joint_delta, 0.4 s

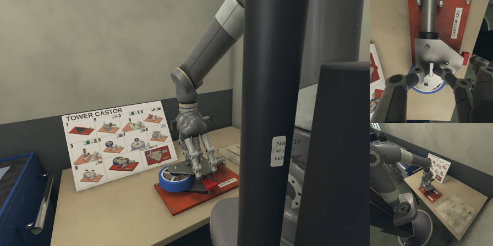R joints -21 -3 12 130 -16 63 172, 357 200 106, -1 0 -100, -92 -40 1, 5, tips 0 -16 175, 30 95 176, 0 13 177, -30 99 175. Torso joints 678. Base. Camera -244 256 435, 95 -7 -31, -9 -99 -6

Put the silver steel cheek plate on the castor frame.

R501508500507504483506495t500520490i500500500m500468482r500500500 B500500500
